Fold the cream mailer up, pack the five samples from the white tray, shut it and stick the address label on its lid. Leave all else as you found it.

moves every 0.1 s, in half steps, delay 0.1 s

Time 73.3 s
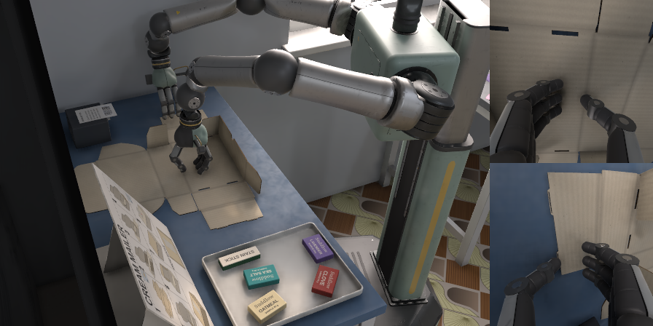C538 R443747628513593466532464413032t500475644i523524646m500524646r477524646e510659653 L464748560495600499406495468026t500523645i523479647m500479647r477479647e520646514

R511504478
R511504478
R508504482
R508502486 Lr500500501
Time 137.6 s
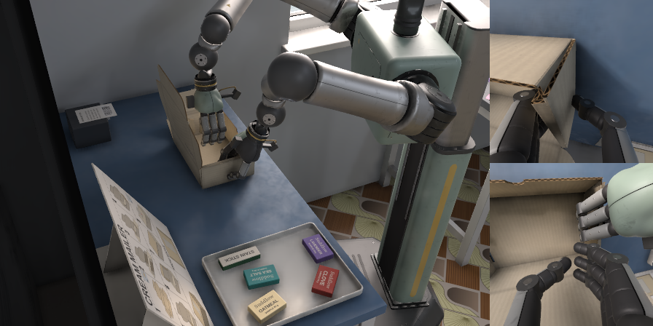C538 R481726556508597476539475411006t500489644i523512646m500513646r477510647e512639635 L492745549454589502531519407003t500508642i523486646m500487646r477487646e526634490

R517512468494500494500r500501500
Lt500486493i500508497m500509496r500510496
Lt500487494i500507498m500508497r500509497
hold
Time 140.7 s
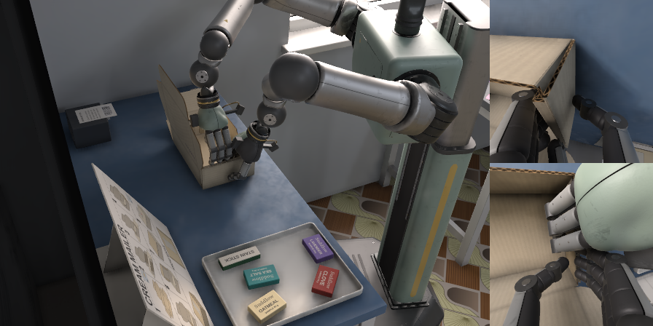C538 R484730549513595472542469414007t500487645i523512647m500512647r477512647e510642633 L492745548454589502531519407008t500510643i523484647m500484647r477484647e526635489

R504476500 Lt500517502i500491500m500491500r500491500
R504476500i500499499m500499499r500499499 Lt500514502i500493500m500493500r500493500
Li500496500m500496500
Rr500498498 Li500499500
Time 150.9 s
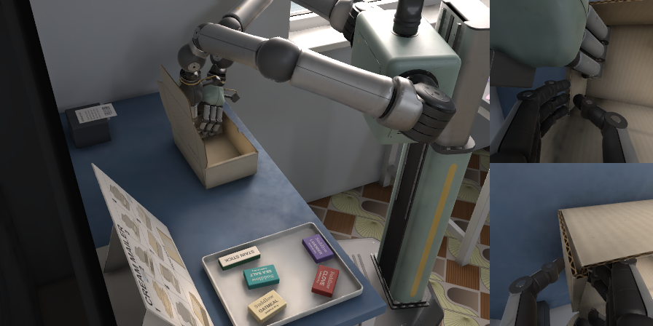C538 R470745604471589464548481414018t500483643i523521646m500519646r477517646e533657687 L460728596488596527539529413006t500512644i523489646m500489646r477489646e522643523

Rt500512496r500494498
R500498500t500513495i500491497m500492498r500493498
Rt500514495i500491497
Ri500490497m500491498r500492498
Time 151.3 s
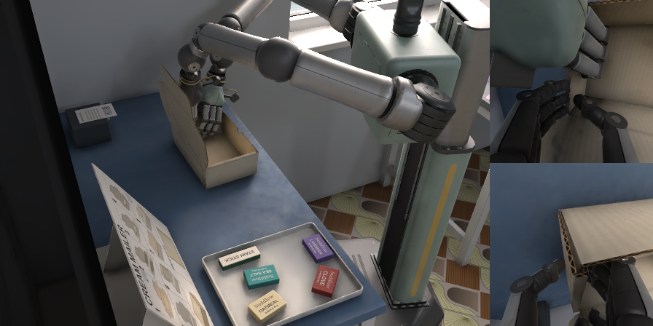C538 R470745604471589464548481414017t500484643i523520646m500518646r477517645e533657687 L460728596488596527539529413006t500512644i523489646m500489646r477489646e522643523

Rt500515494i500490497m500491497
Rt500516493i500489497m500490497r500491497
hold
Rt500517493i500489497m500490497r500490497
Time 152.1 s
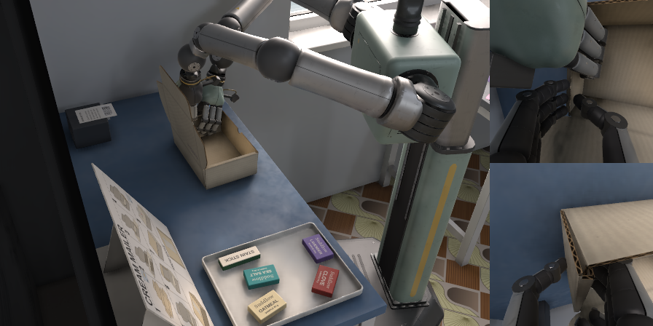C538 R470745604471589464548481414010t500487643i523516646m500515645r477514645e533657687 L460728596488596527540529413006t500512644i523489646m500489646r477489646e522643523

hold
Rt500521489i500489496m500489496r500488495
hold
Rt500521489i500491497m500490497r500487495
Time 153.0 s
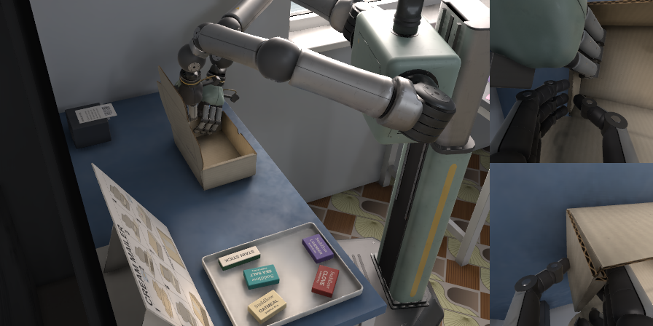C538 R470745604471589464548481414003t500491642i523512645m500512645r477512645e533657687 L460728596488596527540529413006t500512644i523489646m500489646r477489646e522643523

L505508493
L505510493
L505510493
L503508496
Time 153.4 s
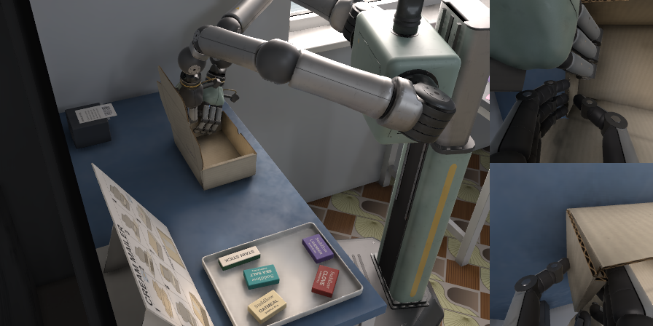C538 R470745604471589464548481414003t500491642i523512645m500512645r477512645e533657687 L461731595488596527539529413006t500512644i523488646m500489646r477489646e522644522

L503510496e499504507
L503514496
R502496499r500484493 L502518495
L502524495i500501501
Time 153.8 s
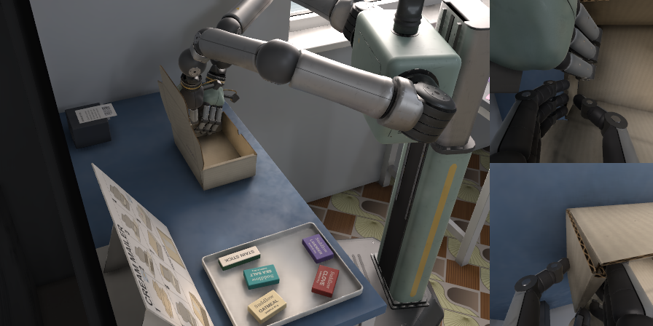C538 R470745604471589464548481414003t500491642i523512645m500512645r477511645e532658687 L461731596488595528539530413006t500512644i523488646m500489646r477489646e522644522

L502526495m500500501
hold
Rt500512495i500494498m500493498r500491497
R502492499t500501500i500499500m500499500r500499500
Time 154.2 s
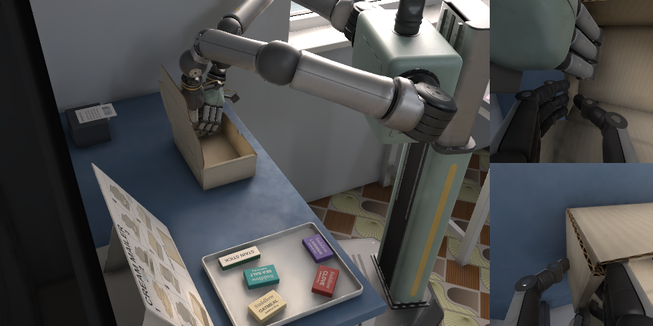C538 R470745604470589464548481414003t500490642i523512645m500512645r477511645e532658687 L461731596487595529538531413005t500512644i523489646m500489646r477489646e521644521

Rt500499500i500501500m500501500r500501500 Lm500499502r500499502
R499492498
R500492500t500500499i500501499m500501499r500501499 L502518495i500500502
Rt500500499i500501500m500501500 L502506495
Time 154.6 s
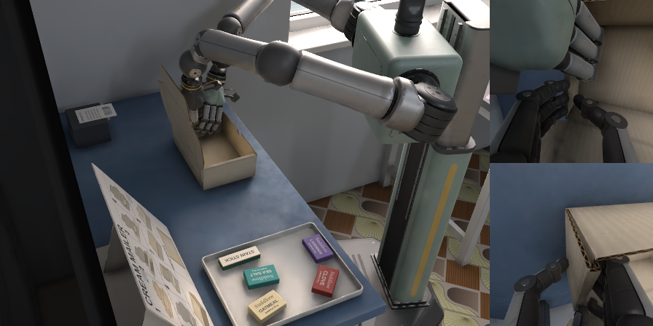C538 R470744604470588464548481414008t500488643i523513646m500513646r477513645e533657687 L461731596487595529538531413005t500512644i523489646m500489646r477489646e521644521

Rt500497499i500504500m500505500r500505500 L500492496
Rt500489501i500509501m500510501r500510501 L500480496497500499500
Rt500487502i500510501r500512501 L504474498i500501499r500500499
Ri500507501r500508501 L505480497i500500499m500501499r500501499
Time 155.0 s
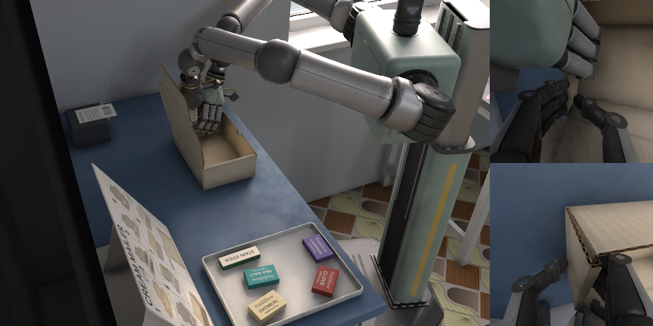C538 R469744604471589464548481414014t500485643i523517646m500517646r477517645e533657687 L460730595488596527539529413006t500512644i523489648m500488648r477488648e522643522

Rm500503500
Ri500502500m500502500
R501500497
hold
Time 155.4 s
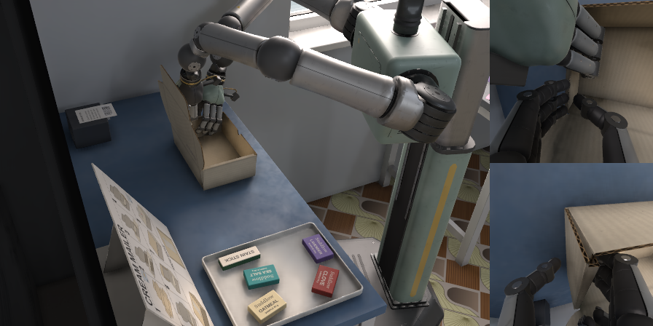C538 R470744604471589464548481414031t500475644i523524647m500524646r477525646e533657687 L461727595488596527539529412005t500512644i523489647m500489647r477489647e522642522

hold
R504498498
R503498496
hold
hold
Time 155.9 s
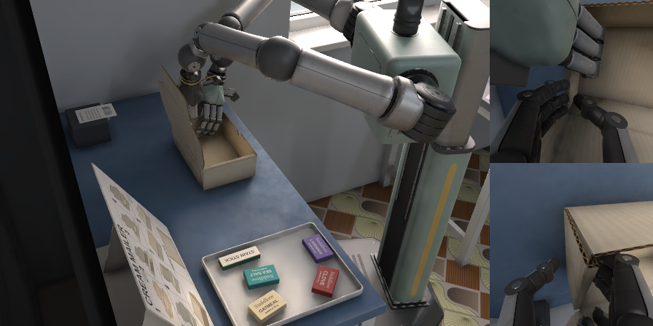C538 R470744604471589464548481414032t500475645i523525646m500524646r477525646e533657687 L461727595488596527539529412005t500512644i523489647m500489647r477489647e522642522

hold
R504496498e499490498 L504496498
R504488498e498484496 L504486498e502490508
R502474499e499478498 L504474498e502476508
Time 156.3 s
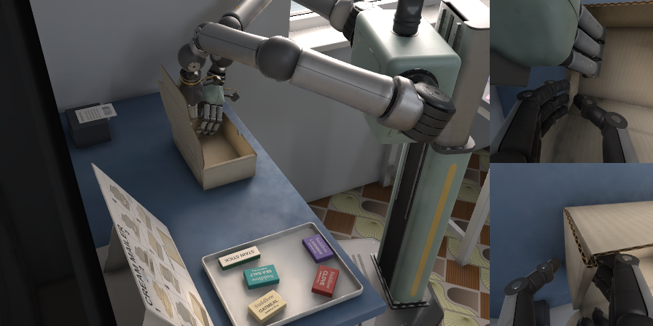C538 R470743604471589464548481414032t500475645i523525646m500524646r477525646e533655687 L461726595488596527539529413005t500512644i523489647m500489647r477489647e523641522

R502462499e499468498 L504462498e499468507
R504450498e499460498 L504452498e499462507
R504452498e499460498 L504452498e499462507
R502454499e499460498 L504454498e499464507
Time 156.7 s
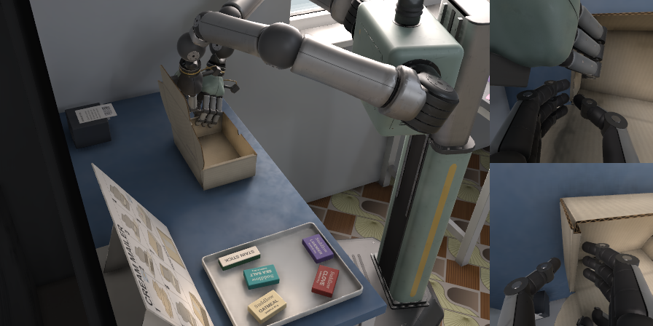C538 R470734604471589464548481414032t500475645i523525646m500524646r477525646e533647687 L461717595488596527539529412005t500512644i523489647m500489647r477489647e523632522

R502458499e496462497 L502458499e499466507
R502460499e496462497 L502460499e499464507
R501456497e496460497 L504458498e498462505
R501454497e496456497 L503454496e500460504
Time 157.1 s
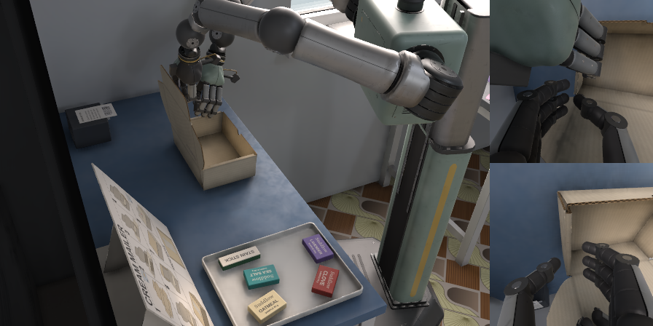C538 R470726604471589464548481414032t500475645i523525646m500524646r477525646e533641687 L461709595488596527539529412005t500512644i523489647m500489647r477489647e523625522

R504458498e496458497 L503456496e498464505
R504458498e497460499 L504458498e499464507
R502456499e499460498 L504456498e499462507
R502456499e496460497 L504458498e501462506
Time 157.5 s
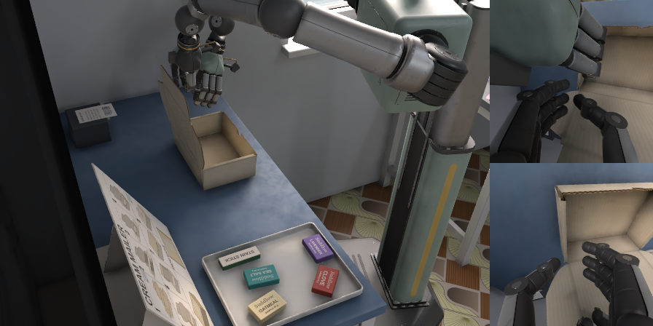C538 R470716604471589464548481414032t500475645i523525646m500524646r477525646e533629687 L461699595488596527539529412005t500512644i523489647m500489647r477489647e523614522

R504460498e496462497 L504460498e498466505
R503462496e496462497 L504462498e498466505
R501466497e495462496 L503466496e498468505
R504480498e496476497 L503478496e498480505
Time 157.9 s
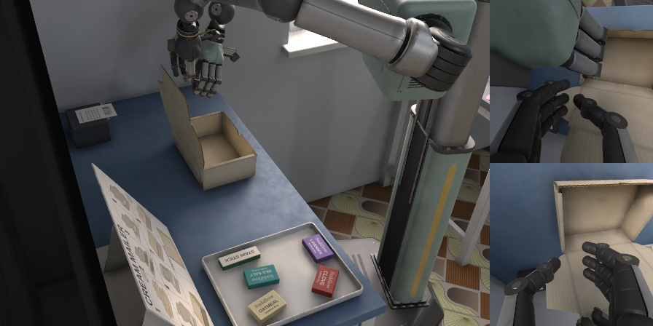C538 R470708604471588464548481414032t500475645i523525646m500524646r477525646e533622687 L461691595488596527539529413005t500512644i523489647m500489647r477489647e523607522

R504490498
hold
hold
R502496499
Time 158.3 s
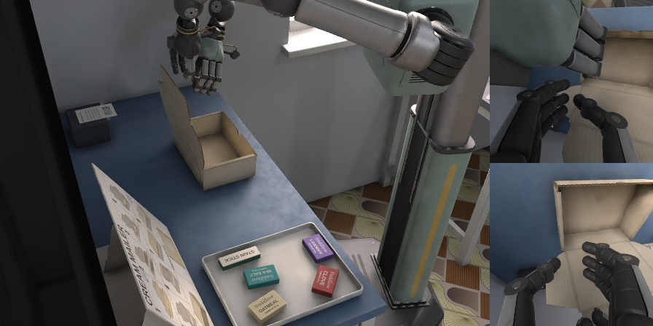C538 R470707604471589464548481414032t500475645i523525646m500524646r477525646e533619687 L460690595488596527539529412005t500512644i523489647m500489647r477489647e523604522

hold
R507498508504496498500t500496500i500503500m500503500r500503500 L511500487t500503501i500498500m500498500r500498500
R518500538515480494500t500493500i500506500m500506500r500506500 L532510451497502499500t500507501i500494500m500494500r500495500
R528504564525468491500t500490500i500509500m500509500r500509500 L553520417495504498500t500510501i500491500m500491500r500491500
R533504573530462488500t500488500i500511500m500511500r500511500 L561522403495504498500t500512500i500489500m500489500r500489500
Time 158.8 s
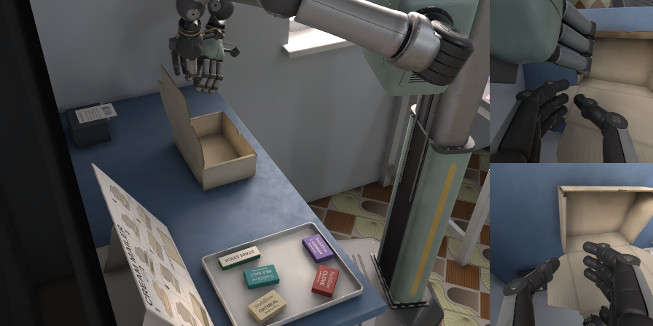C538 R472708610477592468556486418039t500471645i523528647m500528646r477528646e534617688 L465692589489596525538528412011t500515645i523486647m500486647r477486647e522602511

R534506575532460487500e497474490 L564522404496504497500t500512500i500488500m500488500r500488500e506488410
R534506575532462487500e492472486 L561522407495504496500t500513500i500488500m500488500r500488500
R533506578532462487500e492474486 L560524410494504497500t500513500i500488500m500488500r500488500
R533508578532462487500 L561524407494504497500t500512500i500488500m500488500r500488500
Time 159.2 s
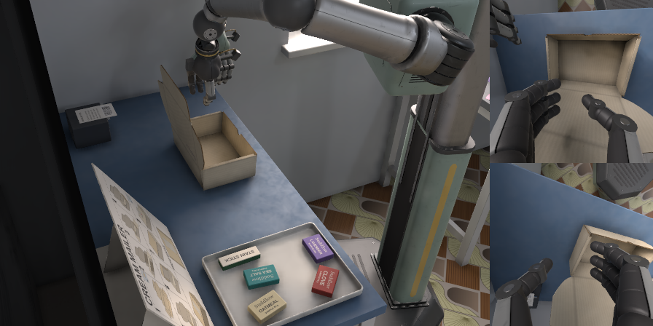C538 R480710626492599485576497435058t500461645i523537647m500537646r477537646e534612687 L477697568491597522535524410038t500529645i523472647m500473647r477473647e525600491

R529506566527466487500 L560522406494504497500
R519502535517480493500 L559522404494504497500
L555522404494504497500e528500430
R503498501 L551522402494504497500e533498432
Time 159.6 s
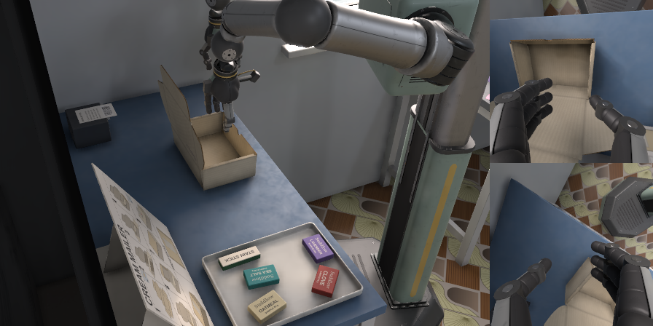C538 R484711638500600500587500452059t500461645i523537646m500537646r477538646e533610685 L490702548493598518533519408057t500538645i523463647m500463647r477463647e530600474

L548522401495502498500e536502433
L544522401495502498500
L538520398494504497500
L534520395494504497500e544526430
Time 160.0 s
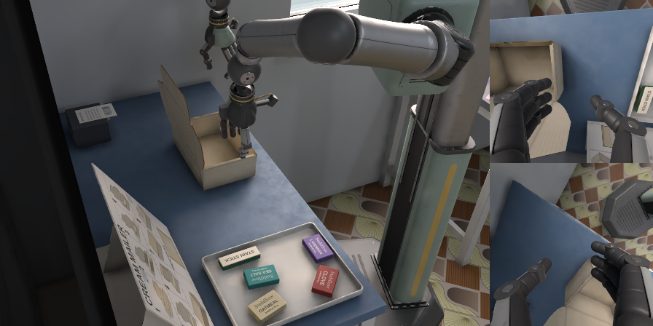C538 R484711638500600500587500451059t500461645i523537646m500537646r477538646e533610685 L500708526494599514531515406058t500538645i523462647m500463647r477463647e540601458

L528520396495504498500e549532430
L526520397495504498500e550538434
L522518395495504498500e554542436
L518518395495504498500e555542443
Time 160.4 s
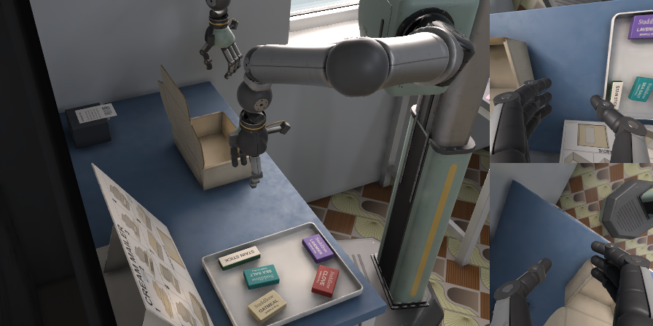C538 R484711638500600500587500451059t500461645i523537646m500537646r477538646e533610685 L505712503496599510528511405058t500538645i523462647m500463647r477463647e552609442

L519518392492504498500e555540450
L518518395492504498500e550530462
L517520397493504499500e549518469
L517524397495504498500e546516472
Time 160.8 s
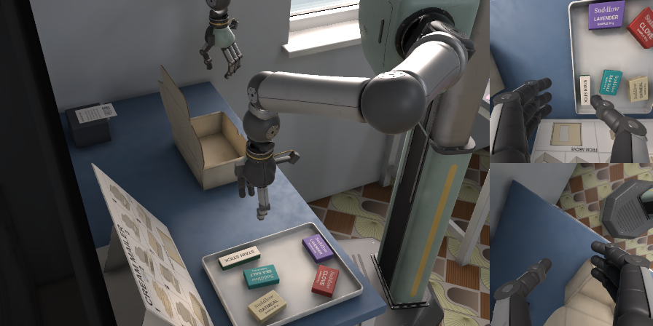C538 R484711638500600500587500451059t500461645i523537646m500537646r477538646e533610685 L509717479498600505525506403058t500538645i523462647m500463647r477463647e565616432

L516532400495502498500e543530474
L513550420493502499500e522536486
L511558444493504499500e504538495
L505536472e497524499
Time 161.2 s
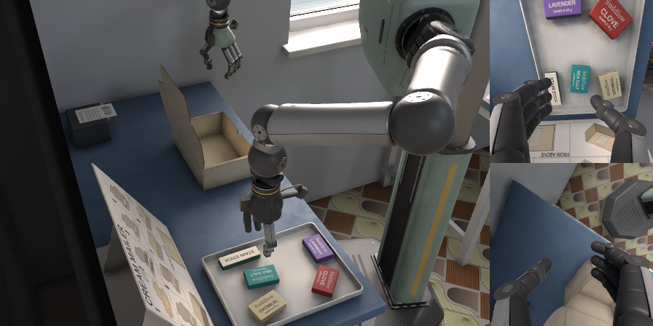C538 R485711638500600500587500451059t500461645i523537646m500537646r477538646e533611685 L513726459500600501523501403058t500538645i523462647m500463647r477463647e572623428

hold
hold
hold
hold
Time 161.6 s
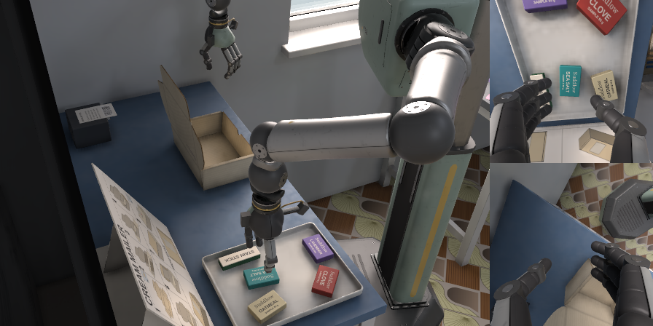C538 R484711638500600500587500451059t500461645i523537646m500537646r477538646e533610685 L513729457500600500522500403058t500538645i523462647m500463647r477463647e572624428

hold
L501498502
R502498504
hold
hold
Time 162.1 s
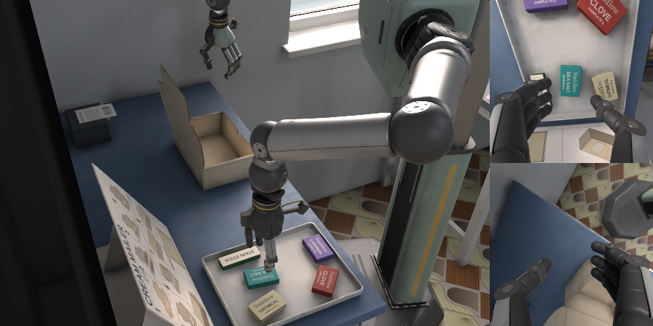C538 R484711638500600500587500451059t500461645i523537646m500537646r477538646e533610685 L513729458500600500522500403058t500538645i523462647m500463647r477463647e572624428

hold
L500526500e489522504
L498556501e481536506
L500568500e477532508
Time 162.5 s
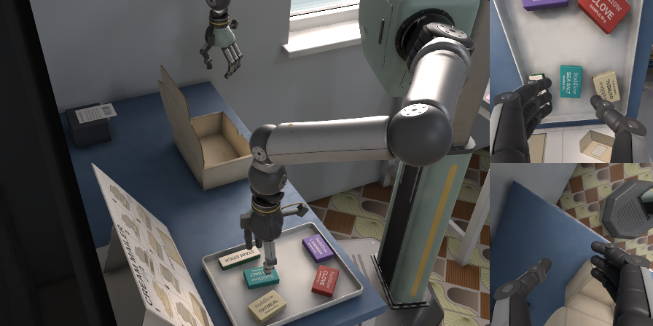C538 R484711638500600500587500451059t500461645i523537646m500537646r477538646e533610685 L513735458500600500522500402058t500538645i523462647m500463647r477463647e570628428

L500562500
R503500501 L503554501
L503538501
L503518501
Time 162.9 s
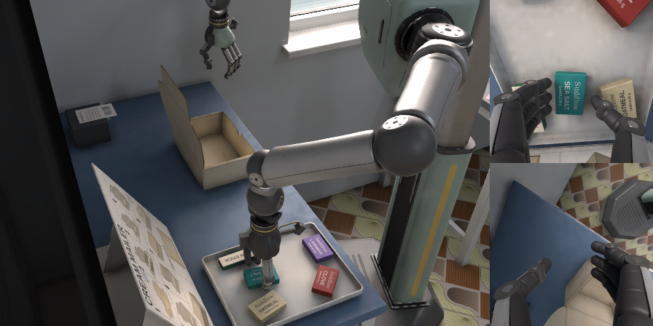C538 R484711638500600500587500451059t500461645i523537646m500537646r477538646e533610685 L512747457500600500522500402058t500538645i523462647m500463647r477463647e567632430

L503504501
hold
Lt500498500i500502500m500502500r500502500
Lt500494500i500506500m500505500r500505500
Lt500491500i500509500m500509500r500509500
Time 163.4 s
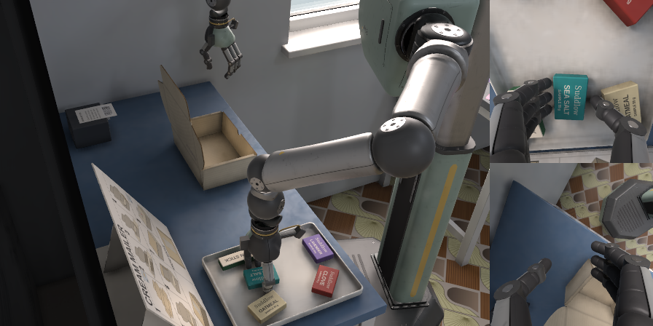C538 R484711638500600500587500451059t500461645i523537646m500537646r477538646e533610685 L512748457500600500522500402055t500537645i523464647m500464647r477464647e567633430

Lt500494500i500506500m500505500r500505500
Lt500494500i500506500m500505500r500506500
Lt500498499i500501499m500501499r500501499
Lt500486496i500507498m500507498r500507498
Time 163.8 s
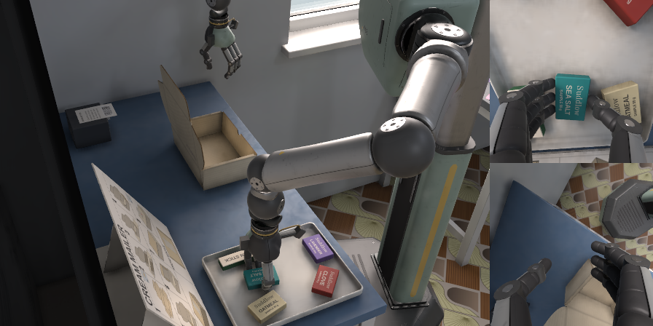C538 R484711638500600500587500451059t500461645i523537646m500537646r477538646e533610685 L512747458500600500522500402045t500532646i523469647m500469647r477470647e567633430

Lt500475492i500513497m500513497r500512497
Lt500469488i500517496m500516496r500516496
hold
L501494502m500516496r500516496
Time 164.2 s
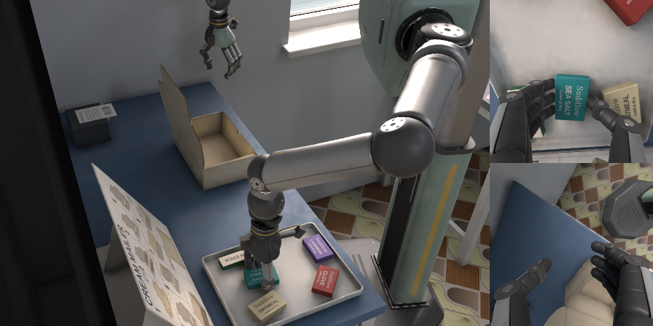C538 R484711638500600500587500451059t500461645i523537646m500537646r477538646e533610685 L512748457500600500522500402042t500530645i523470647m500470646r477470646e567633430

L500470500t500472489
L502442499t500473490
L503428501
L503434501
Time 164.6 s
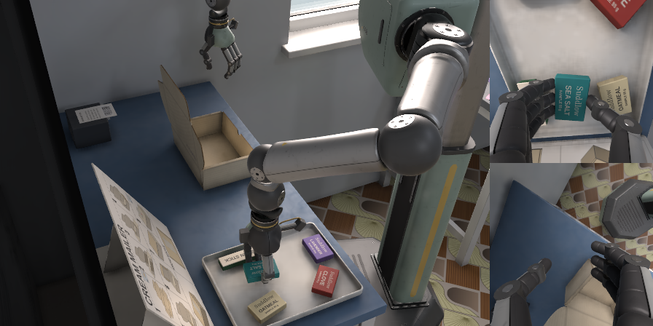C538 R484711638500600500587500451059t500461645i523537646m500537646r477538646e533610685 L512737457500600500522500403042t500530644i523470647m500470646r477470646e570629428

L503460501
L501484502
hold
hold
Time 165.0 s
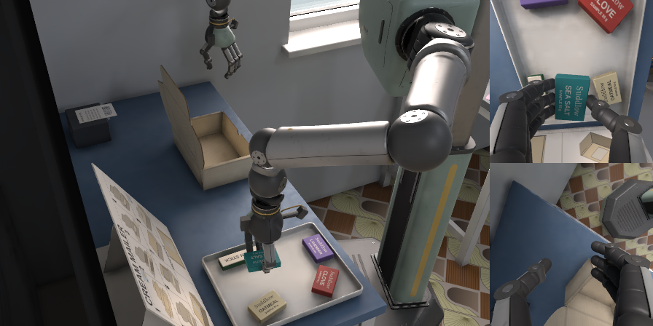C538 R484711638500600500587500451059t500461645i523537646m500537646r477538646e533610685 L512732457500600500522500403042t500530644i523470647m500470646r477470646e571628427

L501462518500498500500t500474491m500515497r500515497
L500430538
L499440569500496500500
L496472598499496498500i500516496
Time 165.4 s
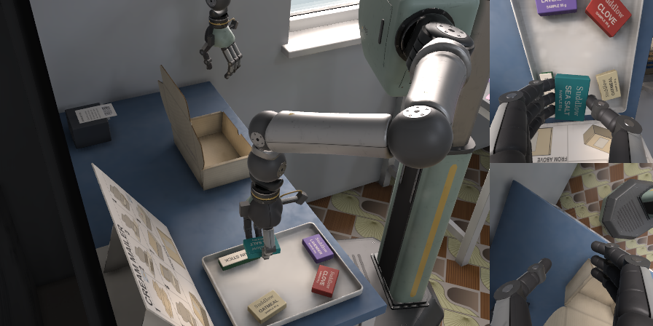C538 R485711638500600500587500451059t500461645i523537646m500537646r477538646e533610685 L512723465499600500524501403042t500530645i523470647m500470646r477470647e570625428

L496492609499496498500e427488537
L494500610500496500500e423490547
L496502609500494500500
L496502609
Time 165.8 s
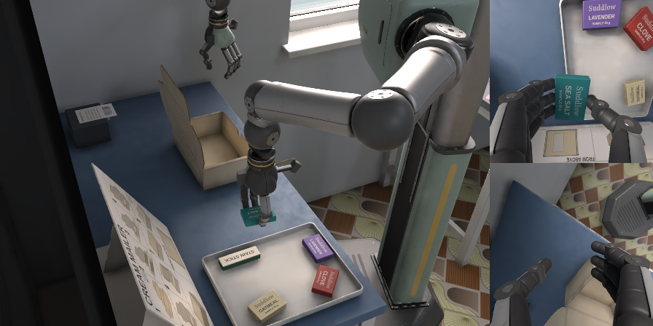C538 R484711638500600500587500451059t500461645i523537646m500537646r477538646e533610685 L510722490500600500528500404042t500530645i523470647m500470646r477470647e553623438

L494502606500496500500
L489504606500496500500
L483502607502496499500e427500579
L480500605502496499500e431484587
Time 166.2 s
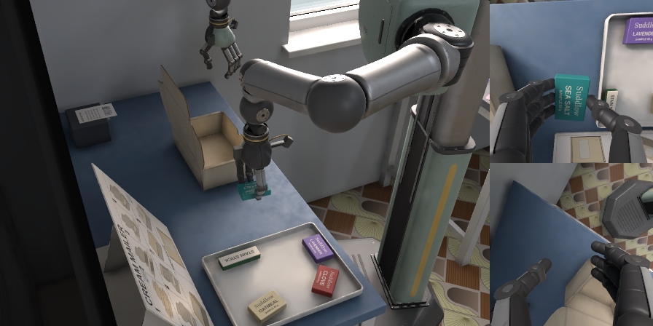C538 R484711638500600500587500451059t500461645i523537646m500537646r477538646e533610685 L507723513501600500530499405042t500530645i523470647m500470646r477470647e537624453

L473498606501496502500e435478599
L469498601501496502500e445492596
L463496600500496500500e452502592
L460496597500496500500e459508595
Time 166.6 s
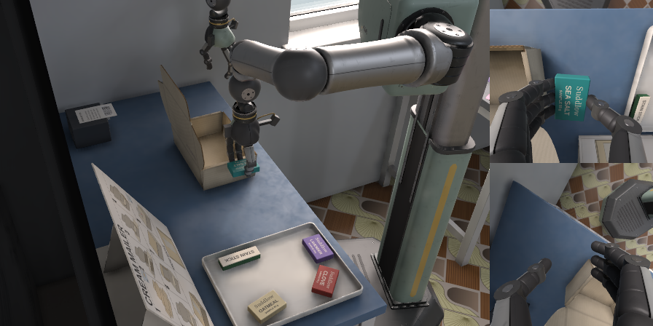C538 R484711638500600500587500451059t500461645i523537646m500537646r477538646e533610685 L500723536501600500533500406042t500530645i523470647m500470646r477470647e524621474

L454496596501496502500e466506601
L451492595501496502500t500475491i500515496
L450490593501496502500
L449494594501496502500e487490614
